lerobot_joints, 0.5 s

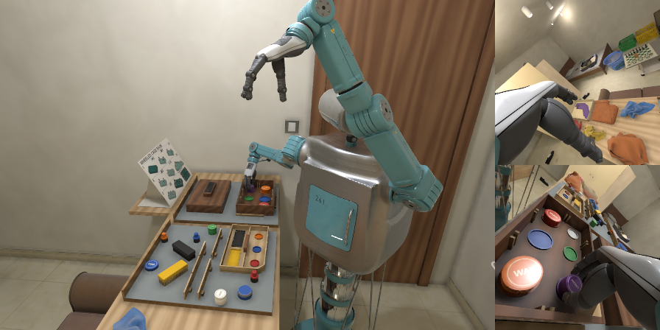R joints -46 37 89 50 85 -102 -111, -66 -666 57, 0 0 -100, 93 37 0, 33, tips 16 20 124, 24 67 125, 6 67 126. L joints 143 -17 -27 25 30 -113 29, 447 8 725, 19 0 -98, -98 0 -19, 96, tips 15 12 123, 21 -106 124, 4 -106 125. Torso joints 388. Base. Camera 927 525 847, -58 -71 -39, -77 64 -1
{"right_j1.pos": -46.2, "right_j2.pos": 36.7, "right_j3.pos": 88.6, "right_j4.pos": 50.2, "right_j5.pos": 85.4, "right_j6.pos": -101.9, "right_j7.pos": -110.8, "right_grip.pos": 34, "right_thumb_x.pos": 15.8, "right_thumb_y.pos": 19.8, "right_thumb_z.pos": 124.2, "right_index_x.pos": 23.6, "right_index_y.pos": 67.4, "right_index_z.pos": 125.3, "right_middle_x.pos": 6.5, "right_middle_y.pos": 67.3, "right_middle_z.pos": 125.6, "left_j1.pos": 143.4, "left_j2.pos": -17.1, "left_j3.pos": -26.8, "left_j4.pos": 24.8, "left_j5.pos": 29.8, "left_j6.pos": -112.9, "left_j7.pos": 29.2, "left_grip.pos": 100, "left_thumb_x.pos": 15.2, "left_thumb_y.pos": 12.0, "left_thumb_z.pos": 123.1, "left_index_x.pos": 21.2, "left_index_y.pos": -105.7, "left_index_z.pos": 124.2, "left_middle_x.pos": 4.1, "left_middle_y.pos": -106.2, "left_middle_z.pos": 125.3, "t1.pos": 387.9, "forward.pos": 0.0, "left.pos": 0.0, "turn_left.pos": 0.0}

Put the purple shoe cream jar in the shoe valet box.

{"right_j1.pos": -46.4, "right_j2.pos": 36.4, "right_j3.pos": 88.9, "right_j4.pos": 51.1, "right_j5.pos": 85.5, "right_j6.pos": -102.0, "right_j7.pos": -110.3, "right_grip.pos": 37, "right_thumb_x.pos": 16.1, "right_thumb_y.pos": 18.6, "right_thumb_z.pos": 124.3, "right_index_x.pos": 23.5, "right_index_y.pos": 69.8, "right_index_z.pos": 125.4, "right_middle_x.pos": 6.5, "right_middle_y.pos": 69.6, "right_middle_z.pos": 125.7, "left_j1.pos": 143.4, "left_j2.pos": -17.1, "left_j3.pos": -26.8, "left_j4.pos": 24.7, "left_j5.pos": 29.8, "left_j6.pos": -112.9, "left_j7.pos": 29.2, "left_grip.pos": 100, "left_thumb_x.pos": 15.2, "left_thumb_y.pos": 12.0, "left_thumb_z.pos": 123.1, "left_index_x.pos": 21.2, "left_index_y.pos": -105.7, "left_index_z.pos": 124.2, "left_middle_x.pos": 4.1, "left_middle_y.pos": -106.2, "left_middle_z.pos": 125.3, "t1.pos": 387.8, "forward.pos": 0.1, "left.pos": 0.1, "turn_left.pos": 0.0}
